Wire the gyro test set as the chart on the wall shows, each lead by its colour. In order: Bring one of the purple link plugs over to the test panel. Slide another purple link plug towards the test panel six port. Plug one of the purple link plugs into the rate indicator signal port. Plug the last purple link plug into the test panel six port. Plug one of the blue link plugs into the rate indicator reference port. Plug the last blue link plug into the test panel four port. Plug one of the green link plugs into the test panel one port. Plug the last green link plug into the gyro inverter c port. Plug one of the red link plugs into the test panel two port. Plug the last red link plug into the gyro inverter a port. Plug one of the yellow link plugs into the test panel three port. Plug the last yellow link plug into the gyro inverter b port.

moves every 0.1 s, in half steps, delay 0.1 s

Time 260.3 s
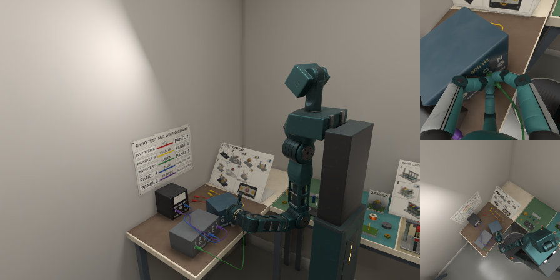C518 R528702537500563577568556454002t500496645i511506650m490506650e600687510

R505494487t500483507i509505503m491505503
R502490483t500493503i507504503m493504503
R503484479t500492502i506503501m494504501
R505478475i502501500m497501500
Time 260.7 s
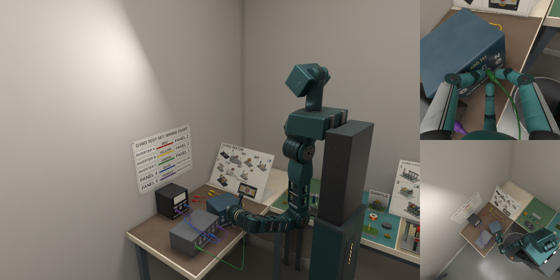C518 R529699533500563577568556454027t500479653i519511653m481511653e599687510

R504478480t500497500
hold
Rt500501500
hold
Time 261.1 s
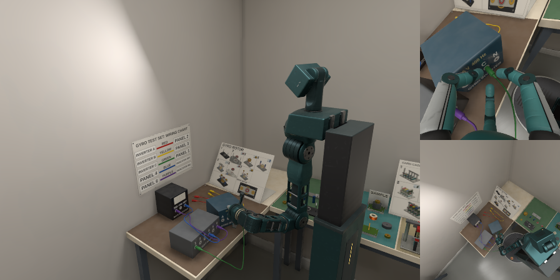C518 R529697531500563577568556454028t500478653i519511653m480511652e597687510

Ri499499500
R501484498t500503499i496498499m503498499
R502460496t500501500i499500500m501499500
R503438499499496506500
R504426509499494515500
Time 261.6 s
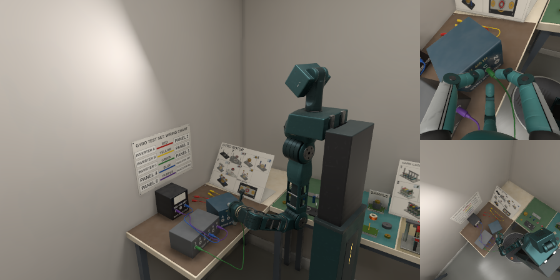C518 R530689531498564577568557454025t500479653i518510652m481511652e596687509

R503424524499490527500
R497426539504486539500
R481440556514484542500
R460460569524488536500
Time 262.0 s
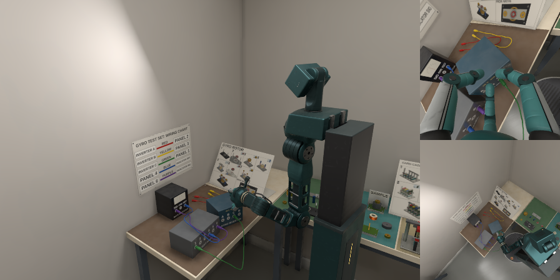C518 R527673541473556578554576464026t500479653i518511653m481511652e603687512

R443480574528488527500
R436494574528484520500
R436502570523478517500
R440504567519476515500
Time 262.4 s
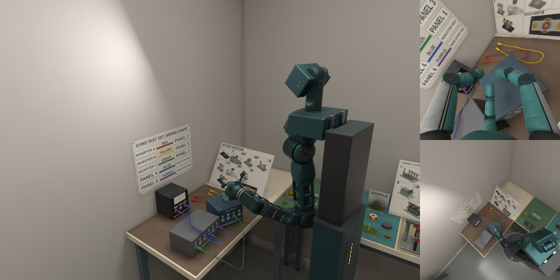C518 R513671556457537583545588484026t500479653i518511653m481511652e608686509

R444506565513472514500
R445506563508470511500
R445506563504470509500
R445506563499468506500
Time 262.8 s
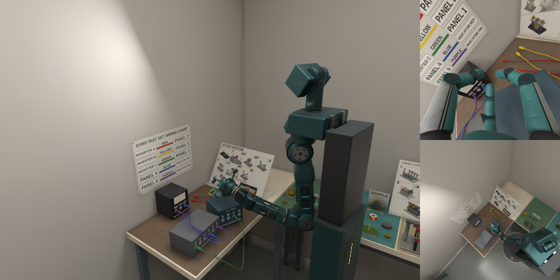C518 R501671569439529574540592498026t500479653i518511653m481511652e605686505

R458512557497472501500
R476512539496482498500
R487506527497488501500
R490498522498490504500
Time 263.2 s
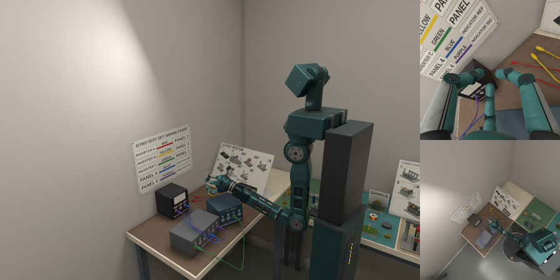C518 R496672577429529564540592501026t500479653i518511653m481511652e598687506

R490506522496490498500
R489510524496490495500
R490512526494490494500
R491524541489484492500
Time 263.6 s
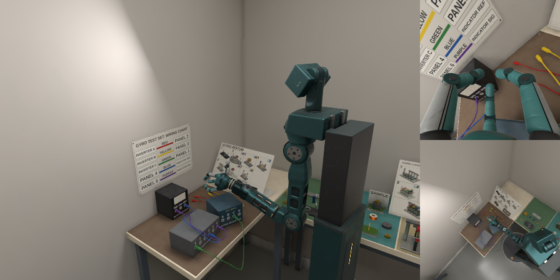C518 R494674582426533559541591501026t500479653i518511653m481511652e594687508

R494544561483476486500
R487560568474470481500
R477568563469466478500
R468570553465466476500
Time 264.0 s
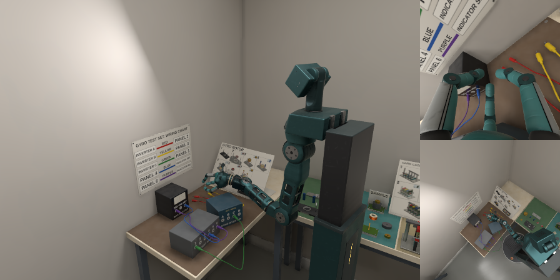C518 R490686594421550536552585496026t500479653i518511653m481511652e584685521

R464566544465470476500
R466562534467476477500
R468558526472480480500
R473550515483488486500
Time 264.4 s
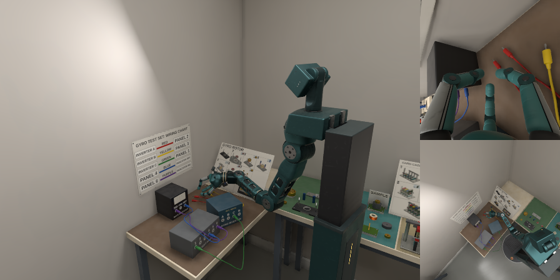C518 R482701601427568504567573488026t500479653i518511653m481511652e574678540

R480540507
R490526501
R496510500500500500500
hold
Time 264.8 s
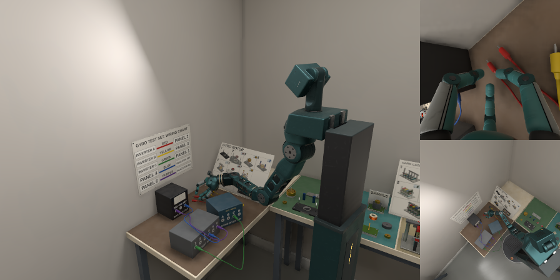C518 R480706602428569503569572487026t500479653i518511653m481511652e571676543

hold
hold
R486506501
R473510503500498500500
R465512506
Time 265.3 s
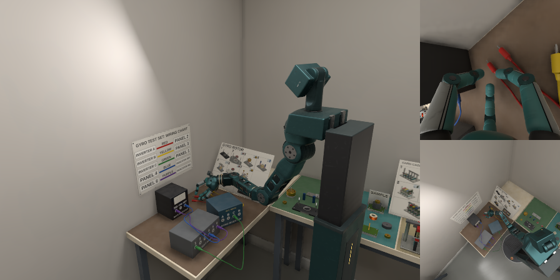C518 R479707602428569503569572488026t500479653i518511653m481511652e569675545

R467514507500498500500
R475516504
R487516502
R496514500
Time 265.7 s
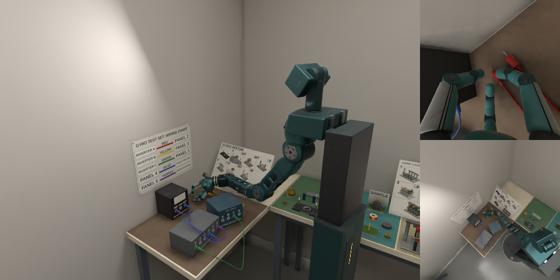C518 R472710603428569501569572488026t500479653i518511653m481511652e565671548

R498510499t500501500i499500500
R500508500m501499500
R500508500t500502500i498499500m502499500
R500508500t500503499i496498499m504498499
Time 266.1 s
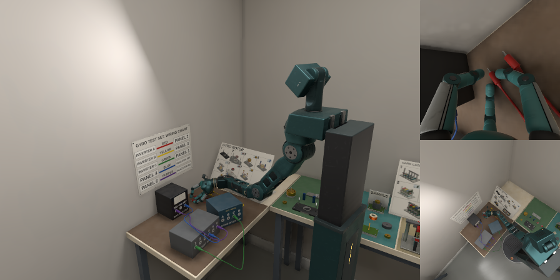C518 R472712603428569502569572488024t500479653i517510652m482511652e564671548

R500510500t500510496i489494495m511494495
R501510498t500519490i478487486m522487486
R501508498t500526485i471483477m530482477
Rt500517489i474485480m527484479
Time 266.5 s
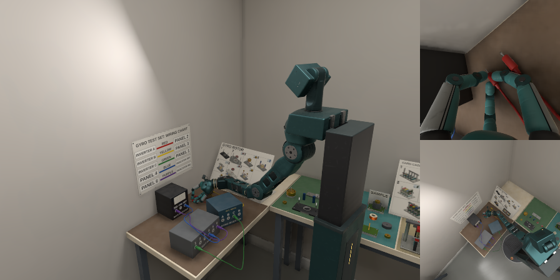C518 R472713603428569502569572489004t500494646i510506649m488507650e564671548

R500504500t500506497i479488485m523487484
Rt500504498i478487484
Rt500511492i470483473m531482473
Rt500513491i468482471m532482472
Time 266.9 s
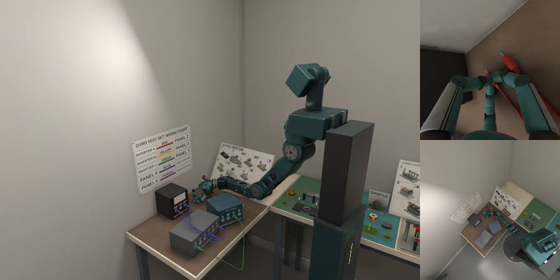C518 R472713603428569502569572489001t500498644i510506649m489507650e564671549

Rm532482471
Ri468482470
Ri467481470m532482472
Rm532483472
R500498500m532483472
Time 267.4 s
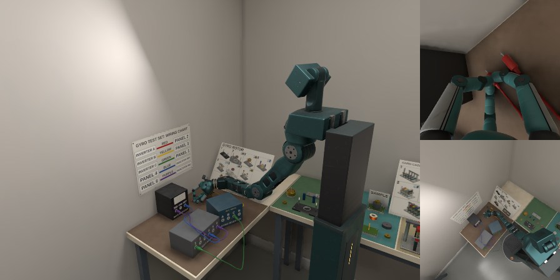C518 R472713603428569502569572489000t500499644i510506649m490506649e564671549

R500490500
R500480500t500511492i467481469m532483472
R500474500m532483472
R500472500m532483472
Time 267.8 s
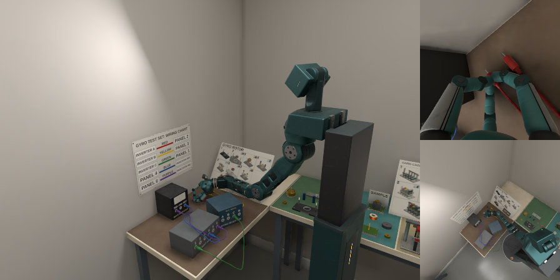C518 R472711603428569502569572488000t500499643i510506649m490506649e565671548

R500476500i467482468m532483472
R500486500i467482468m532484472
Ri467482468m532484472
Ri466482468m532484472
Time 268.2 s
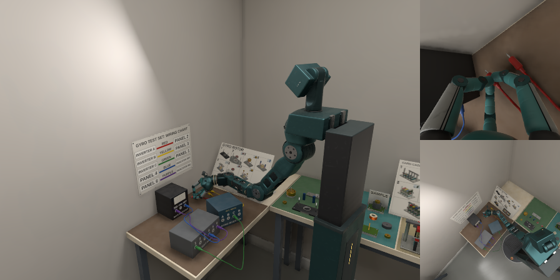C518 R472707603428569502569572488000t500500643i510506649m490506649e565672547

Ri466482468m533484472
R500498500t500510493i466482468m533484472
R504492500502500501500t500512491i467482468m532485472
R507486499506502501500i467482468m532485473
R512478500510502503500i467482468m532485473
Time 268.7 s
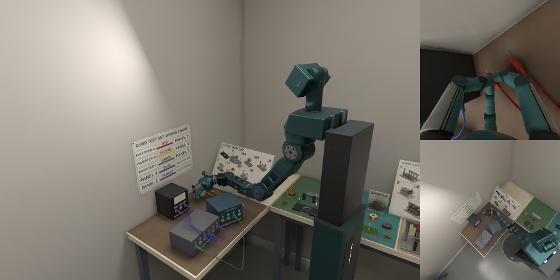C518 R473706603428569502569572489000t500500643i510506649m490506649e566673546

R516472500513504505500i467482468m532485473
R521466503515506506500i467482468m532485473
R525460500518510510500i467482468m532485473
R530452500521514512500i467482468m532485473
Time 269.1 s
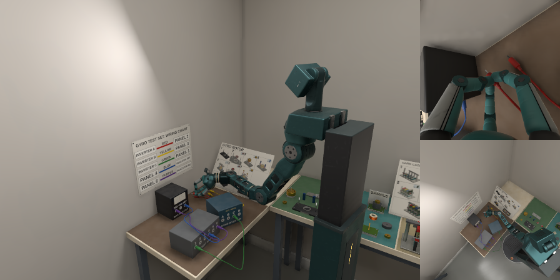C518 R476699604426566512566575494000t500500643i510506649m490506649e570677541

R534446496525518513500i467482468m532485473
R536436492527522517500i467481468m532485473
R540428490528526520500m532485473
R544422490527530522500m532485473
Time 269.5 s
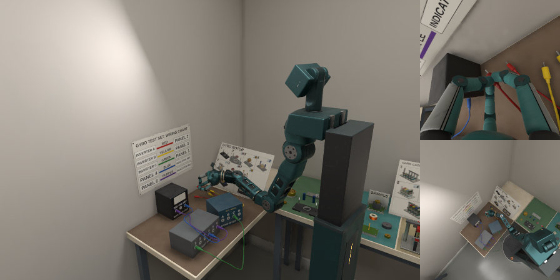C518 R485684603422551537555584500000t500500643i510506649m490506649e578683530

R547422489527536522500m532485473
R549424490524540522500m532485473
R553424495522542521500i467481467m532485473
R557426497521544520500m532485473
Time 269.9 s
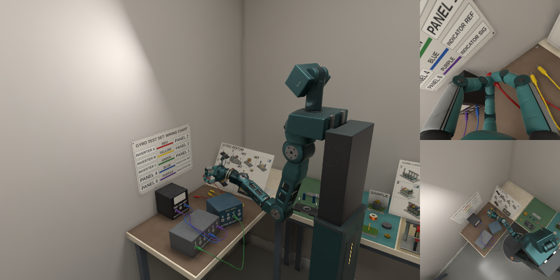C518 R494669602429532562543590502000t500500643i510506649m490506649e585686518

R556430499519546520500m532486473
R553438499516542516500m532486473
R547446498511536513500m532486473
R544448499508536511500m532486474
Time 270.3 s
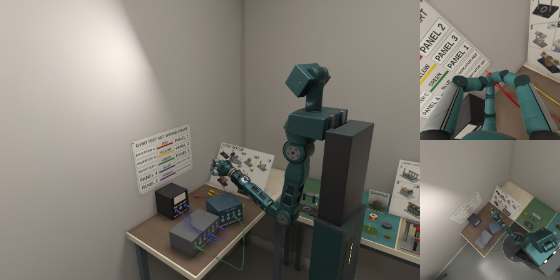C518 R507655602449515585532595503000t500500643i510506649m490506649e588687513

R552440501507542513500m532486474
R562428500507546516500m532486474
R565424497506550519500m532486474
R567422498505550521500m532486474
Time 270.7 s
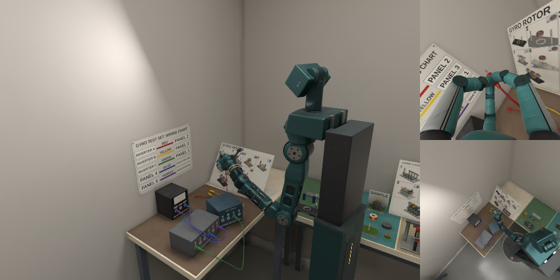C518 R521639602480506598520598498000t500500643i510506649m490506649e584686515

R568424496502548522500t501511491m532486474
R567426494498546524500t501511491m532486474
R563432493497542526500t501511491m532486474
R556440494498536524500t501511492m532486474
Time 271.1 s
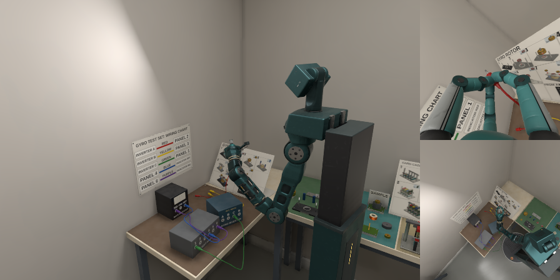C518 R534626601509505599504600494000t500500643i510506649m490506649e572683520

R550448493496532523500t501511492m532486474
R547452494496528523500t501511492i466480466m532486474
R542456494497524521500t501511492m532486474
R540460494498522520500t501511492m532486474
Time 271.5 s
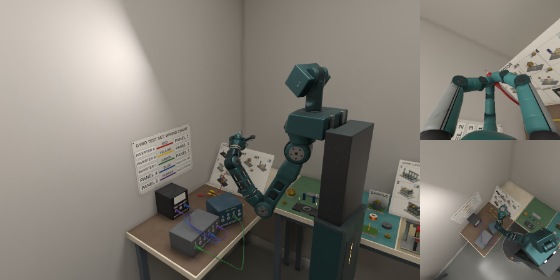C518 R547614600531512594483598493000t500500643i510506649m490506649e560678526

R535462494498520520500t501511492m532486475
R532464495500518521500t501511492m532487475
R529464493500516521500t501511492m532487475
R526466494500514521500t501511492m532487475
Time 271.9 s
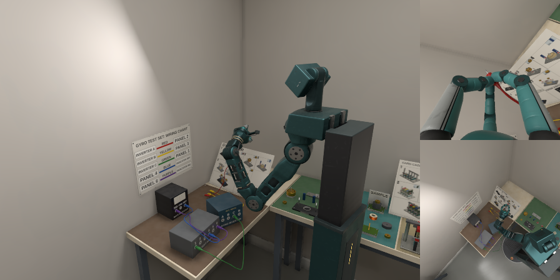C518 R553607598540517590470595495000t500500643i510506649m490506649e551672531

R523468495500512521500t501511492i466480465m532487475
R522468494501512519500t501511492m532487475
R518468492499510518500t501511492m532487475
R514466492498510520500t501511492i466480465m532487475
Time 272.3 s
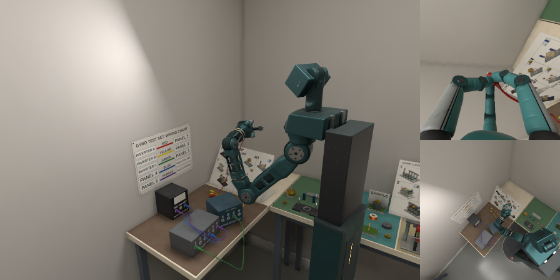C518 R558600597545523586456590499000t500500643i510506649m490506649e543664536

R511466492500510521500t501511492i466480465m532487475
R507468495501508519500t501511492m532487475
R505468496499506518500t501510492m532487475
R503468495499506518500t501510492m532487475
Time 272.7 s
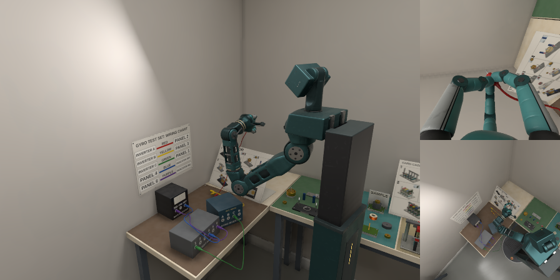C518 R560594596546530584444583501000t500500643i510506649m490506649e535654541

R499468493499506518500t501510492i466480464m532487475
R495466493499504518500t501510492i466480464m532487475
R490462492498502517500t501510492i466480464m532487475
R486458492498502517500t501510493i466479464m532487476
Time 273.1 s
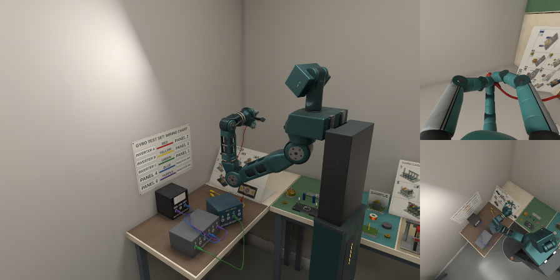C518 R560587594545537582433574503000t500500643i510506649m490506649e528643544

R482454492497500519500t501510493i466479464m532487476
R477450492495500518500t501510493i466479464m532487476
R469444490494498515500t501510493i466479464m532487476
R462438486492496514500t501510493m531487476
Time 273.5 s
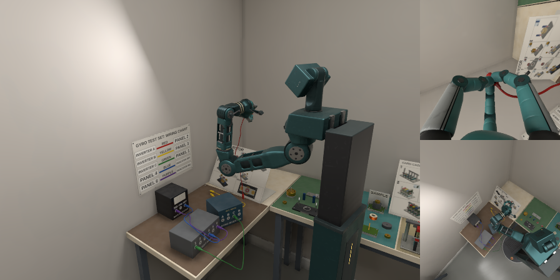C518 R555577592540545580424565501000t500500643i510506649m490506649e521626544

R451430482490494510500t501510492i466479463m531488475
R443426475487492507500t501510493i466479463m531488476
R438428471486490501500t501510493i466479463m531488476
R439434466485488499500t501510493i465479463m531488476
